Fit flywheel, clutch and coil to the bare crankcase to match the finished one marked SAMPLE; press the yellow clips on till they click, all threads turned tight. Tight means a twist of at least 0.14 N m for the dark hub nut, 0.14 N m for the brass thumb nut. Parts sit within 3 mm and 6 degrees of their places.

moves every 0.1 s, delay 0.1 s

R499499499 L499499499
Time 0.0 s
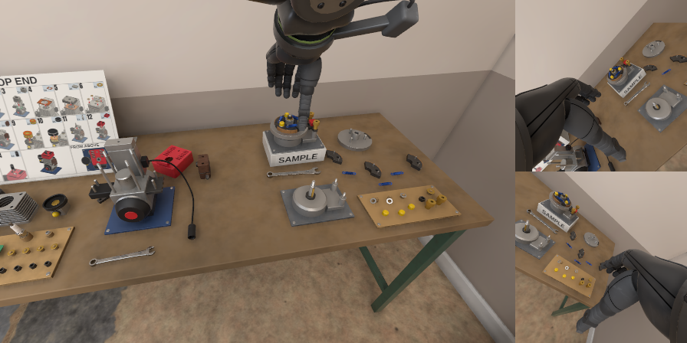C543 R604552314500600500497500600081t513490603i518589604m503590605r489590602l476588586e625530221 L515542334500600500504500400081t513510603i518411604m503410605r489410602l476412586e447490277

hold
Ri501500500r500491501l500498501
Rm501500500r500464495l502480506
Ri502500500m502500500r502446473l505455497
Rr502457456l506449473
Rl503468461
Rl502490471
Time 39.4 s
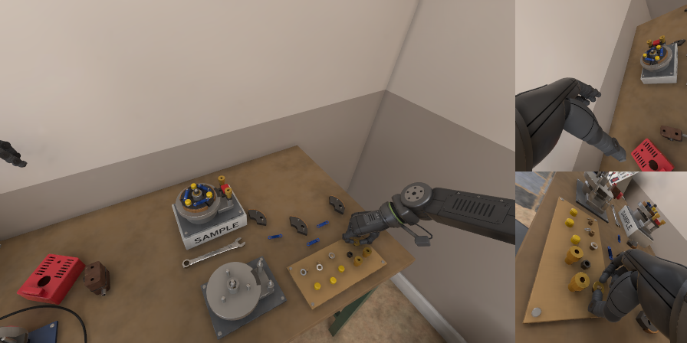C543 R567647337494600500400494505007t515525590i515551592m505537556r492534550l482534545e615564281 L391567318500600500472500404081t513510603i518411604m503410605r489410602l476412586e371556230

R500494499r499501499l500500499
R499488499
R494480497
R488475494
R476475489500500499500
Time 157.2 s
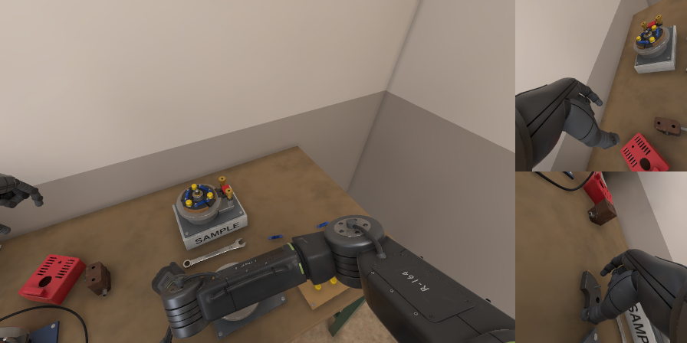C543 R453643305508596528414492550040t513503604i513574605m505537562r492534555l482533550e543590302 L391589317500600500473500404034t512493605i513429605m505464562r491466555l482468550e372554223

R501480499
hold
R501494500
hold
hold
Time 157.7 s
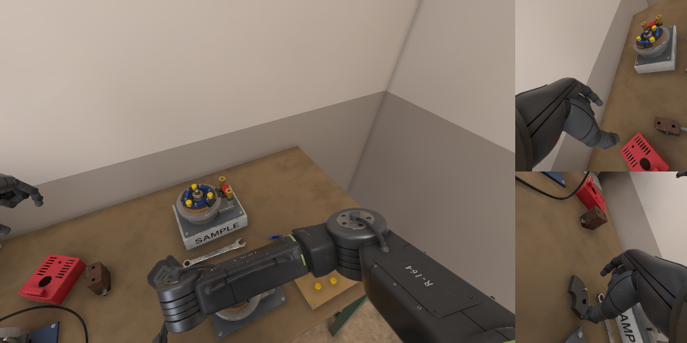C543 R453637305508596528414492550039t513504604i513574605m505537562r492533555l482533550e543588303 L391589317500600500473500404034t512493605i513429605m505464562r491466555l482468550e372554223

hold
R507492500500501501500
R514484501499502501500e510491506
R522474502499504501500e517486509
R528469503498505501500e521476513
R537465504497506501500e527460517
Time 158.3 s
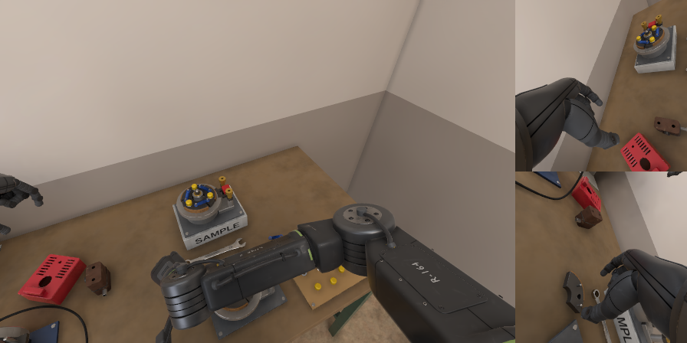C543 R457633306507596527415492552039t513504604i513574605m505537562r492533555l482533550e546586304 L391589317500600500473500404034t512493605i513429605m505464562r491466555l482468550e372554223

R546464505497507500500e533446519
R556468506497508500500e541438516
R562474507497508500500e546434510
R566478507496509501500e551434502
R568481508496509501500e557442493 Le499497501
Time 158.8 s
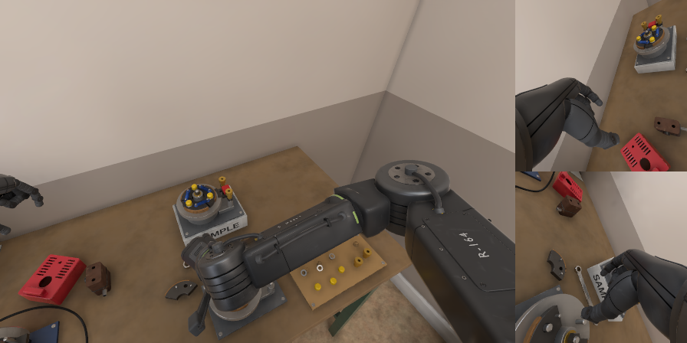C543 R476620308508597523421492560039t513504604i513574605m505537563r492533555l482533550e562566311 L390589317500600500473500404034t512493605i513429605m505464562r491466555l482468550e372554222

R569483508496509501500e562457484
R569484508496509501500e568472475
R569483507496509501500e572481466
R569483507496509501500e574490457
R569484508496509501500e572492449
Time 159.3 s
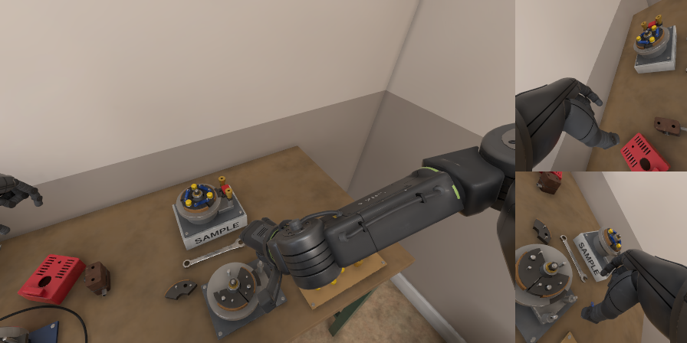C543 R504612312508598517429494570039t513504604i513574605m505537563r492533555l482533550e588548304 L390589317500600500473500404034t512493605i513429605m505464562r491466555l482468550e372554222

R557487507497507501500e557494453
R536492504
hold
hold
hold
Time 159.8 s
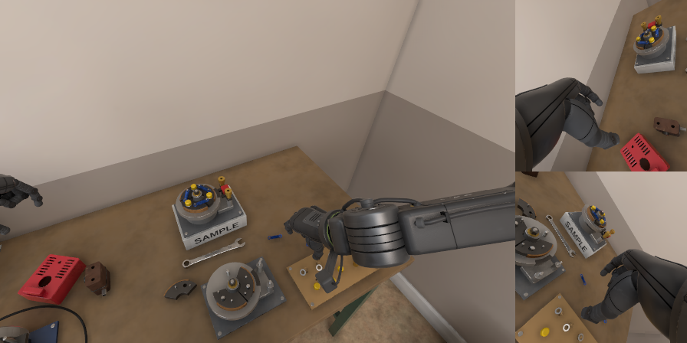C543 R524608315508599513435495576039t513504604i513574605m505537563r492533555l482533550e609546288 L390589318500600500473500404034t512493605i513429605m505464562r491466555l482468550e372554223

hold
hold
R501500499 L509500497t500503500i500496500
L517503496500501500500
L527511495
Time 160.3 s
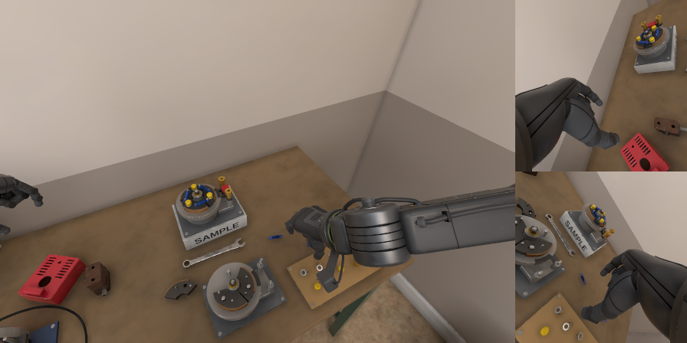C543 R524608315508599513435496576039t513504604i513574605m505537563r492533555l482533550e609546288 L391589317500600500473500404036t512494605i513427605m505464562r491466555l482468550e372554222

L534520494500502500500
L542529492500503500500
L548536491
L553540490500503500500
L555541490500503499500
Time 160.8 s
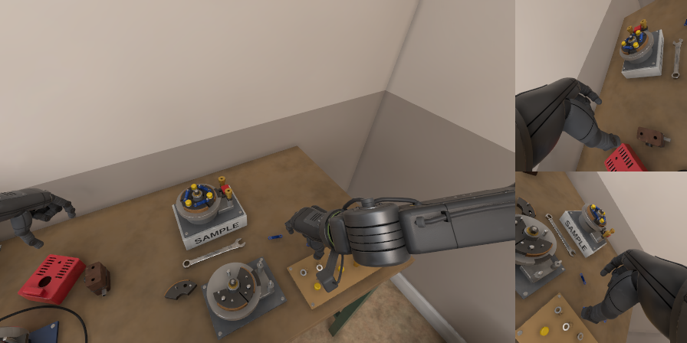C543 R524608315508599513435496576039t513504604i513574605m505537563r492533555l482533550e609546288 L407600315499600499470499405038t512495605i513425605m505464562r491466555l482468550e372553225

L556542490501504499500
L556542489501504499500
L557543489500504500500
L557542489500504500500
L555541490e507512554
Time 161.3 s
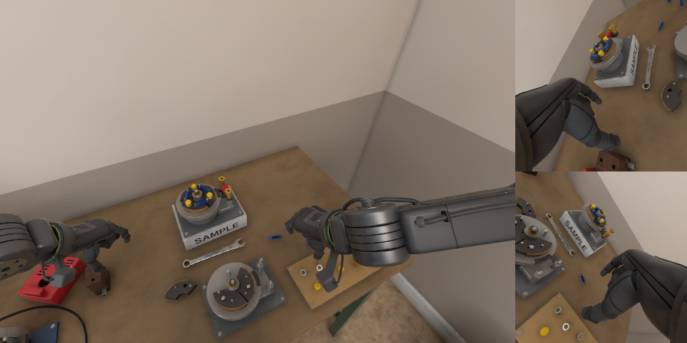C543 R524608315508599513435496576039t513504604i513574605m505537563r492533555l482533550e609546288 L430618311499600499465499406038t512495605i513425605m505464562r491466555l482468550e372556240

L552539490501503499500e512515554
L546535491501503499500e514516550
L540531492
L531526494500502500500
L523521495
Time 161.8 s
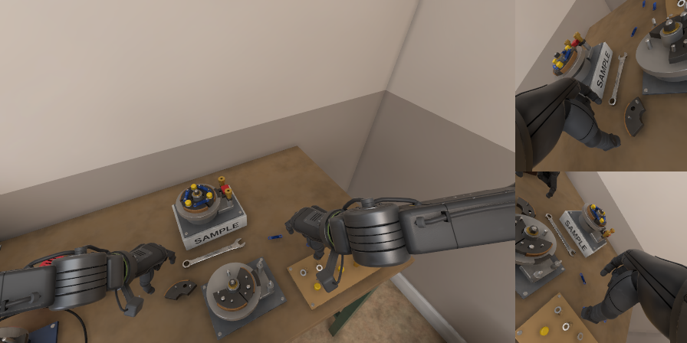C543 R524608315508599513435496576039t513504604i513574605m505537563r492533555l482533550e609546288 L450634308500600500461500408038t512495605i513425605m505464562r491466555l482468550e377562259

L514513497500501500500
hold
hold
hold
hold
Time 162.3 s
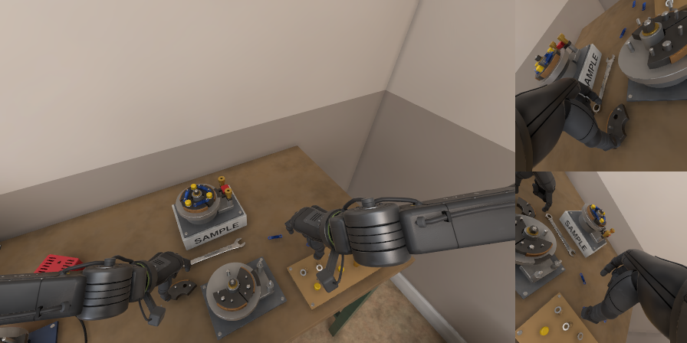C543 R524608315508599513435496576039t513504604i513574605m505537563r492533555l482533550e609546288 L455638307500600499460499408038t512495605i513425605m505464562r491466555l482468550e379565263

hold
L499500499
hold
L499500499
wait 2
L500505499
L500511499
L500517499
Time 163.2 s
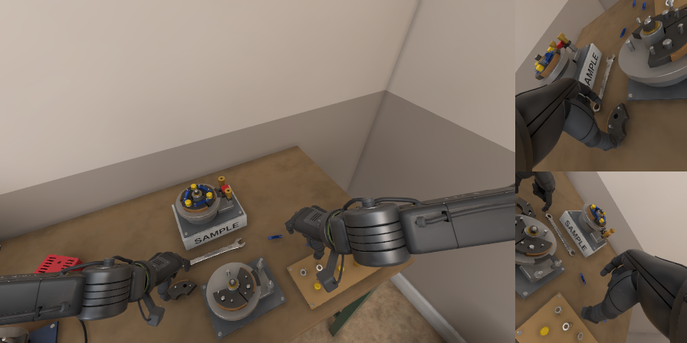C543 R524608315508599513435496576039t513504604i513574605m505537563r492533555l482533550e609546288 L454639307500600499460499408038t512495605i513425605m505464562r491466555l482468550e379565263

L500520499
L500518499
L499514499
L500508499
hold
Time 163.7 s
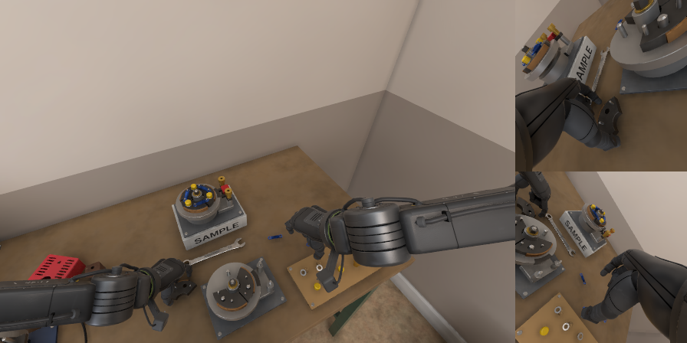C543 R524608315508599513435496576039t513504604i513574605m505537563r492533555l482533550e609546288 L454647307500600499460499408038t512495605i513425605m505464562r491466555l482468550e380569264

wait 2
Lt500498500i500503500
Lt500496500i500506500
hold
Lt500497500i500505500
Lt500497500i500505500
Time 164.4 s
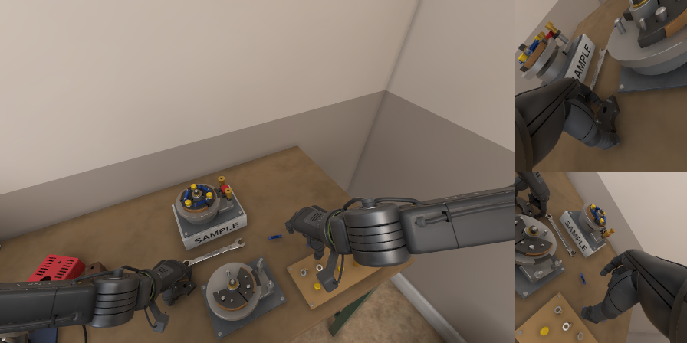C543 R524608315508599513435496576039t513504604i513574605m505537563r492533555l482533550e609546288 L454647307500600499460499408032t512492605i513431605m505464562r491466555l482468550e380570264

Lt500497500i500505500
Lt500496500i499500500
Lt500497500i500503500
Lt501493499i501508499m500500499r500500498l500499499
Lt501489499i502513499m500500497l501500498
Lr500500497
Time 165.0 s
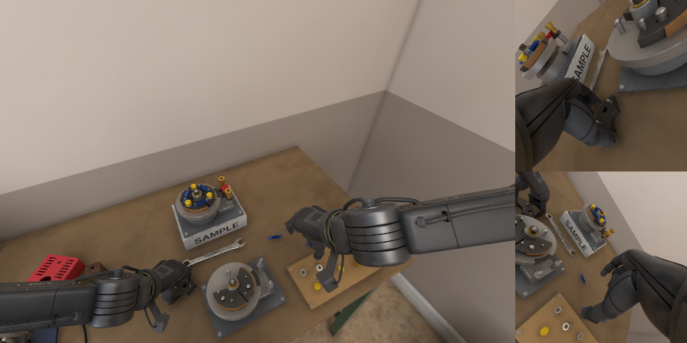C543 R524608315508599513435496576039t513504604i513574605m505537563r492533555l482533550e609546288 L454647307500600499460499408029t512490605i512433605m505464562r491466555l482467550e380570264

Lt501487498i501513498m500500497l501500498
Lm500500497r500500498l501500498
Lr500500498
Lm500500497r500500498l500500498
hold
Lm500500498r500500498l500500498
R505498500500501500500
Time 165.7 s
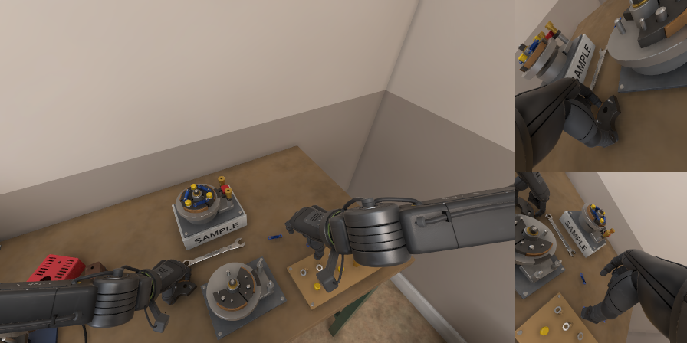C543 R524608315508599513435496576039t513504604i513574605m505537563r492533555l482533550e609546288 L454647307500600499460499408027t513489604i513435605m505464555r492466550l482467545e380570264

R514496502499502500500 Lm500499498r500499498l500499499
R525494504499503501500
R524495504499503501500
R516496502
Lr500499499l500499499
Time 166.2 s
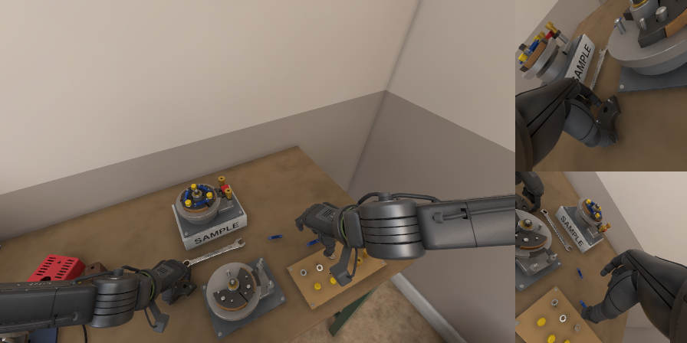C543 R530607316508599511437496578039t513504604i513574605m505537563r492533555l482533550e614546282 L454647307500600499460500408028t513489604i513435605m505463553r492465548l482466544e380569264

hold
hold
hold
hold
L500494499
L501487499500499500500
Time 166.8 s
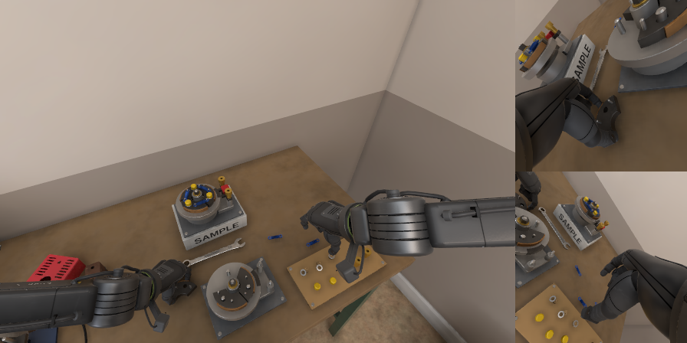C543 R531606316508599511438496578039t513504604i513574605m505537563r492533555l482533550e615546280 L454647307500600499460499408028t513489604i513435605m505463553r492464548l482465543e380569264

L504478499500497500500
L509472499500494500500
L517464500500490500500e507493516
L525459500500486500500e514494528
L533454500500483500500
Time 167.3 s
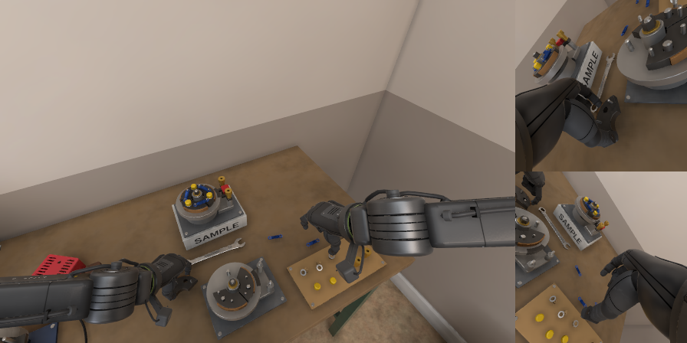C543 R531606316508599511438496578039t513504604i513574605m505537563r492533555l482533550e615546280 L457639307500600500466500406028t513489604i513435605m505463553r492464548l482465543e380567265

L541453500500482500500e536490555
L547461499500483500500e556458575
Re499500500 L548473500500484500500e579430582
R501500499 L541488501500485502500e587423570
L532499502500486502500e581440548
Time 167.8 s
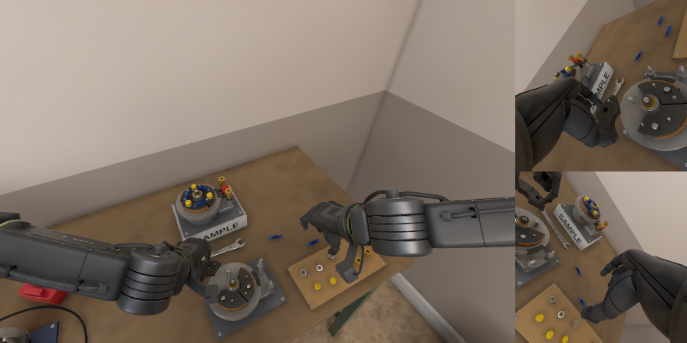C543 R531606316508599511438496578039t513504604i513574605m505537563r492533555l482533550e615546281 L474622307502600499489499401028t513489604i513435605m505463553r492464548l482465543e398557290

L521508500501490502500e564465529
L511514499501494501500e543480517
L503513499e526492508
Le512497503
hold
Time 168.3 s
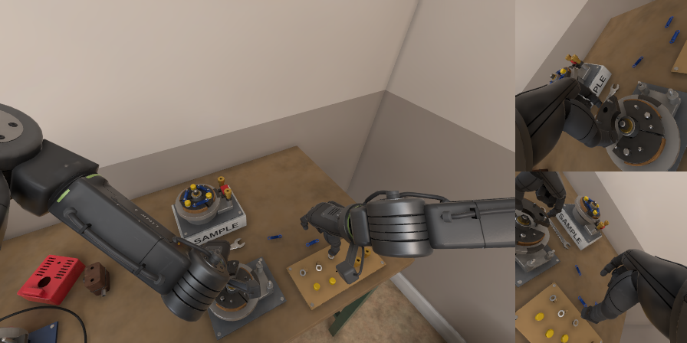C543 R531606316508599511438496578039t513504604i513574605m505537563r492533555l482533550e615546280 L482626308500600500503500400028t513489604i513435605m505463553r492464548l482465543e423541304

hold
hold
L499500499e501497500
L498500499500499500500e504496500
L498502500e506493501
L498504499e508493502
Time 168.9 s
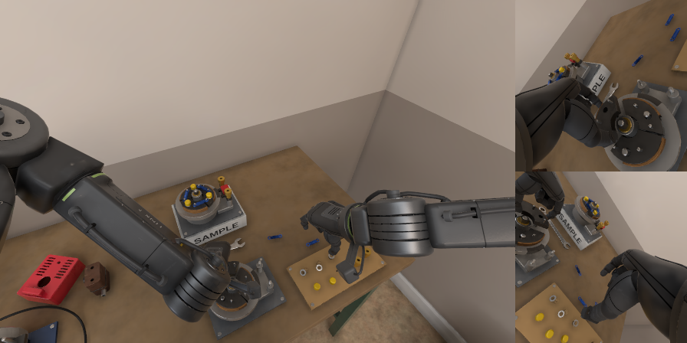C543 R531606316508599511438496578039t513504604i513574605m505537563r492533555l482533550e615546280 L482626308500600500503500400028t513489604i513435605m505463553r492464548l482465543e424539304

L499505499t500487499e507497502
L500506499e505501502
L500506499e502502502
L499504499
L499503499
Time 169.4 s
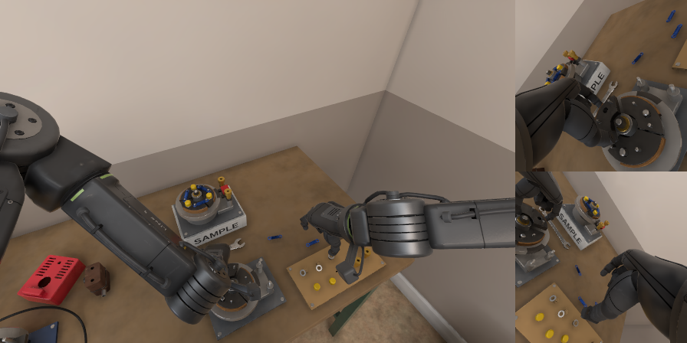C543 R531607316508599511438496578039t513504604i513574605m505537563r492533555l482533550e615546280 L482629308500600500504500400028t512489604i513435605m505463553r492464548l482465543e426540304

L499503499
L500503499
hold
hold
L499500499
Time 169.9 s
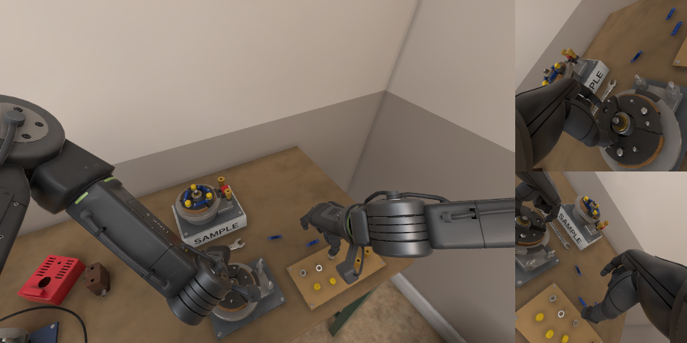C543 R531607316508599511438496578039t513504604i513574605m505537563r492533555l482533550e615546280 L482630308500600500504500400028t512489605i513435605m505463553r492464548l482465543e427541305

hold
hold
Lt501491499i501508499
Lt500498500i500502500
Lt500501500i500499500
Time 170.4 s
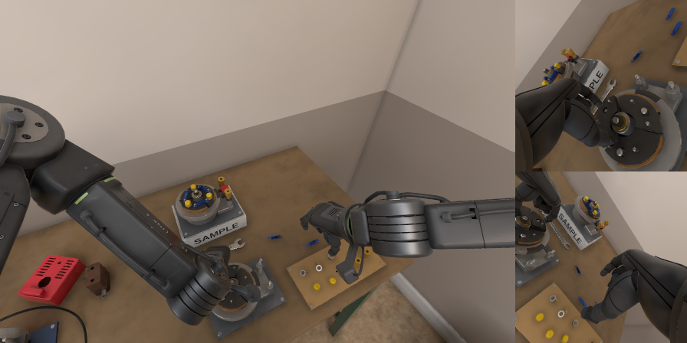C543 R531607316508599511438496578039t513504604i513574605m505537563r492533555l482533550e615546280 L482631308500600500504500400028t512490604i513435605m505463553r492464548l482465543e427541305

Lt500502500i500499500
Lt500502500i500499500
Lt500503500i500498500
Lt500503500i500498500
Lt500503500
L500499499t500503500
L500495499
L500491499t500501500i500499500
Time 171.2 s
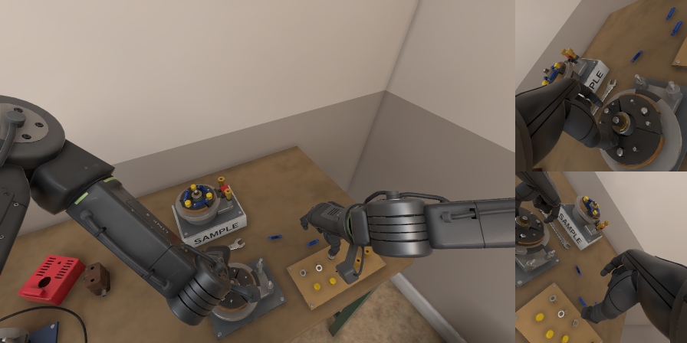C543 R531607316508599511438496578039t513504604i513574605m505537563r492533555l482533550e615546280 L482631308500600500504500400034t511493604i513432605m505463553r492464548l482465543e427541305

L499486499t501498500m500501504r500500501l500500502
L499485499i500499500m500500505r500502505l500501503
L499488499t501497500i500499500m500500505l500502505
Lm500500505r500501503
Lm500500504r500500502l500500502
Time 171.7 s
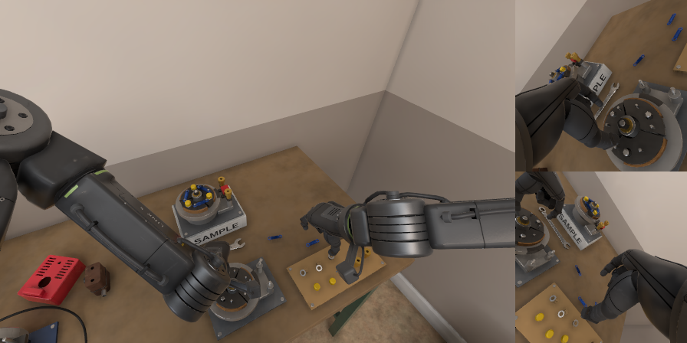C543 R531607316508599511438496578039t513504604i513574605m505537563r492533555l482533550e615546280 L482626308500600500504500400033t512493604i513431605m505463558r492466551l482466546e425537304

Lm500500503r500500502l501500501
Ll501500501
Lm500500501r500500502l500500501
L500496499l500500501
L500491499l500500501
L500486499e502483496
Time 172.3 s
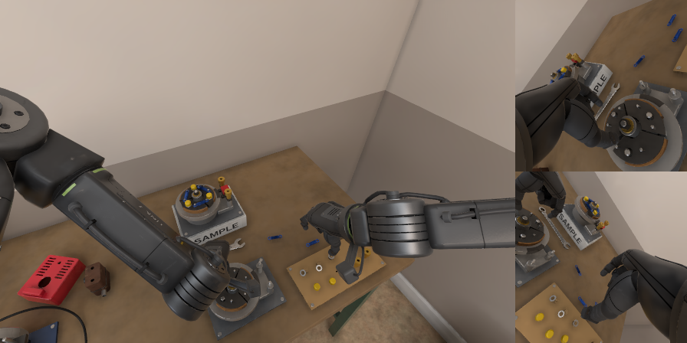C543 R531607316508599511438496578039t513504604i513574605m505537563r492533555l482533550e615546280 L482625308500600500504500400032t512491604i513430605m505463562r492466555l482467549e425537304

L499482499e506472494
L499484499e507473494
Le504482496
hold
hold
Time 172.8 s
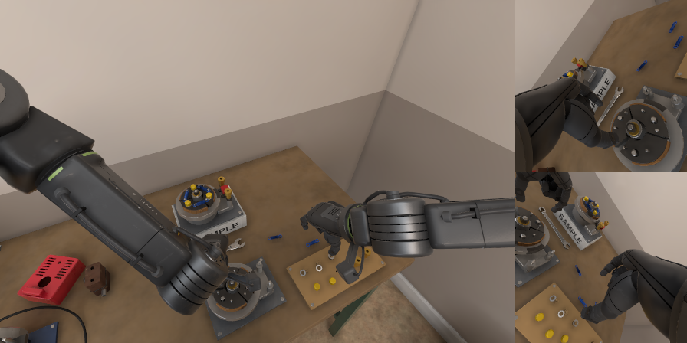C543 R531607316508599511438496578039t513504604i513574605m505537563r492533555l482533550e615546280 L482619308500600500504500400032t512491604i513430605m505463562r492466555l482467550e426528302

hold
hold
Lt500503500i500496500
Lt500509501i500489501
Lt500515500i500484499
Lt500516499i500486498
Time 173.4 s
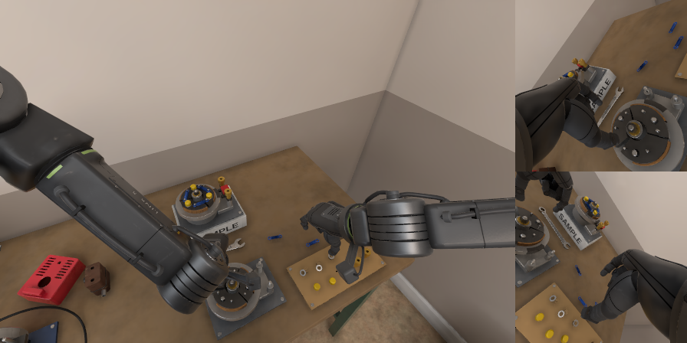C543 R531607316508599511438496578039t513504604i513574605m505537563r492533555l482533550e615546280 L482619308500600500504500400042t512497605i512421606m505463562r492466555l482467550e427528302

hold
hold
hold
hold
hold
hold
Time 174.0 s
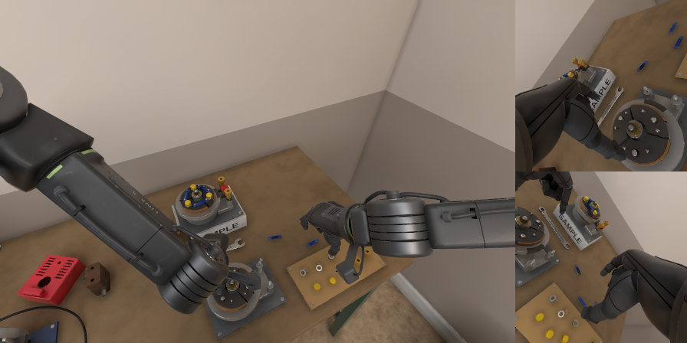C543 R531607316508599511438496578039t513504604i513574605m505537563r492533555l482533550e615546280 L482619308500600500504500400060t512510603i513412604m505463562r492466555l482467550e427528302

L497493501t500494502i500502501
L493487504500501500500t500490498i500505501
L485486512500502500500i500505501
L476490519500504499500t500494496i500505498
L468496527500505499500t500496495i500505496e452501478
L462501531500506500500t500495493i500505494e444514475
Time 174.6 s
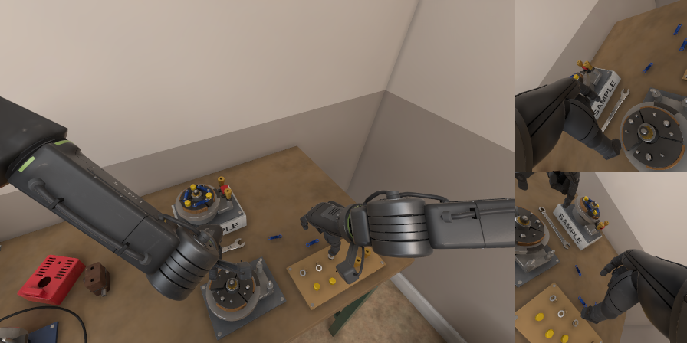C543 R531607316508599511438496578039t513504604i513574605m505537563r492533555l482533550e615546280 L477615313500600500501500400045t512499601i513420605m505463562r492466555l482467550e416524296

L461503532500506500500t500494493i500504494e442524473
L463505531500506500500t500494493i500504494e449528474
L468506526501505500500t501495495i500504494e459527477
L474507521501504500500t501496497i500504494e471524482
L483505513501503500500t500495499i500504496e482516488
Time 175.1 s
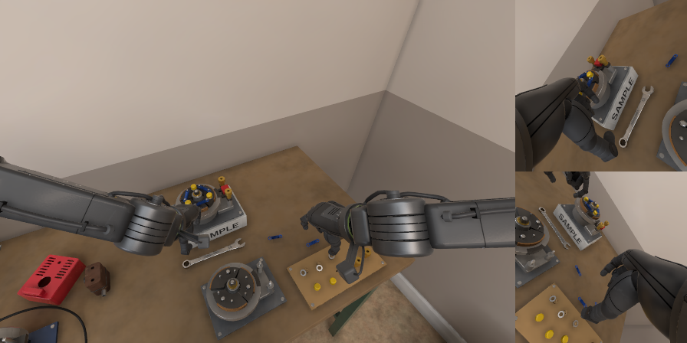C543 R531606316508599511438496578039t513504604i513574605m505537563r492533555l482533550e615546280 L462617326500600499492499400032t513490591i513428595m505463562r492466555l482467550e396534286

Lt500495500i500505498e491509494
Lt500495500i500505499
Lt501496500
Li501505500
Li500505500
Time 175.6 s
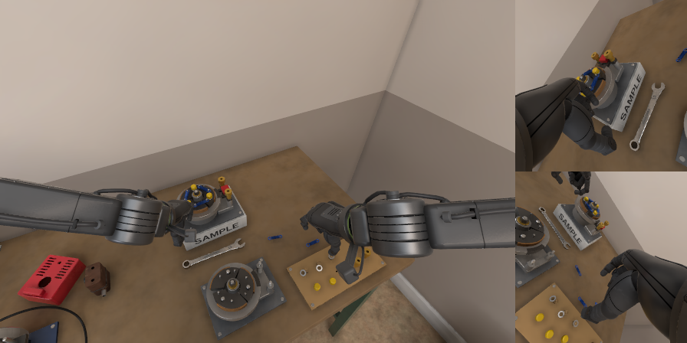C543 R531607316508599511438496578039t513504604i513574605m505537563r492533555l482533550e615546280 L459618328500600500490500400023t513484591i513434591m505463562r492466555l482467550e394537284

Li501505500
Lt500499500i501505500 B495498500
Lt500498500i501505500 B484493499
Lt500497500i500505500 B469487498
Lt500496500i500505500 B459482498
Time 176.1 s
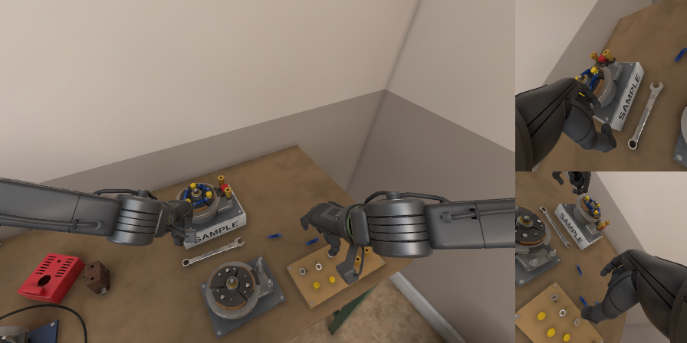C543 R532607315508599510438497578039t513504604i513574605m505537563r492533555l482533550e616546278 L459619327501600499490499400017t514482591i514442591m505463562r492466555l482467550e395536282

Li500505500 B455481498
Lt501497500i501505500 B459483498
Lt501497500i501505500 B471488499
Lt501496500i501505500 B487494500
Lt500496500
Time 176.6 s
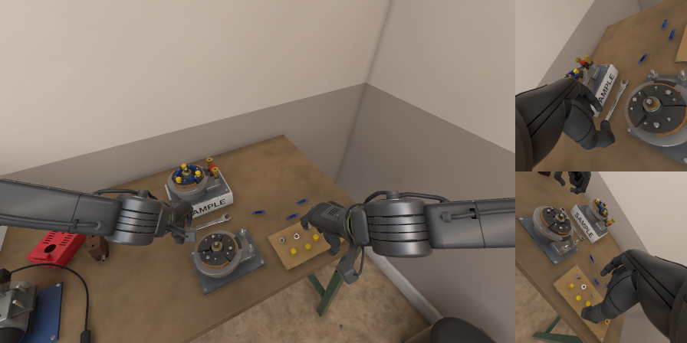C543 R531606317507599512438495578039t513504604i513574605m505537563r492533555l482533550e614547283 L459618329500600500490500400007t515476591i515450592m505463562r492466555l482467550e393537287

Lt500496500i500502500
Lt500497500
Lt500497500
Lt500496500
Lt500499499i500502499
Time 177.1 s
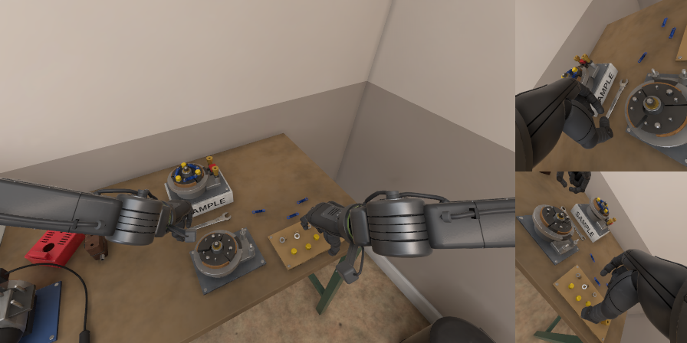C543 R531607316508599511438496578039t513504604i513574605m505537563r492533555l482533550e615546280 L459618328500600500490500400001t515471591i516453592m505463562r492466555l482467550e394537284

Lt500497498i500505498m500500498r500500499l500500499
Lt500500499i500501500m500501500r500500501l501500500
Lt500497499i500501499m500500499r499500500
Lt500499501i500497501m500500501r500500501l500500501
hold
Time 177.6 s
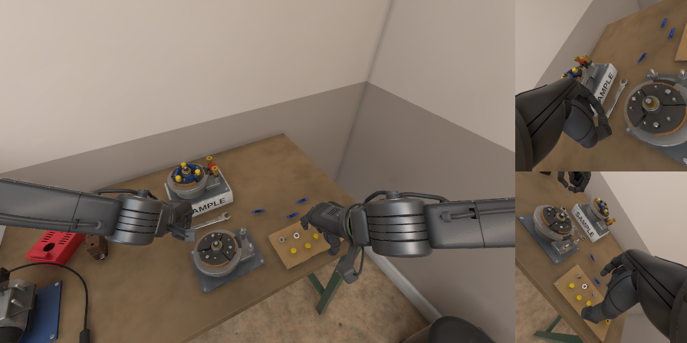C543 R531607316508599511438496578039t513504604i513574605m505537563r492533555l482533550e615546280 L459618328500600500490500400000t515469590i516455591m505464562r492466555l483467550e394537284

hold
L500506499e498509501
L500513499e498520502
L500520499e496527502
L500523498e496532501
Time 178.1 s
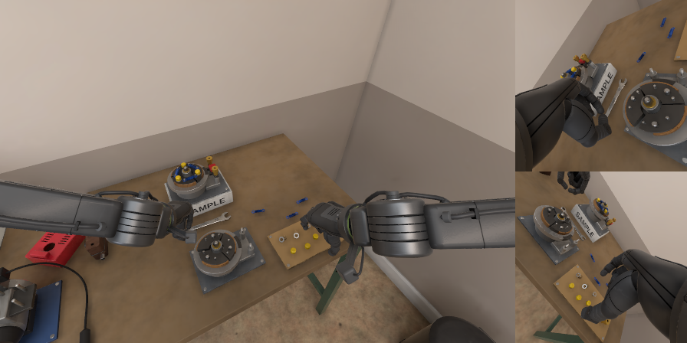C543 R531607316508599511438496578039t513504604i513574605m505537563r492533555l482533550e615546280 L459621328500600500490500400000t515468591i516453592m505464562r492466556l482467550e393542284

L500522498e498529501
L500519498e499522501
L500512498e501515501
L500506499
L500502499
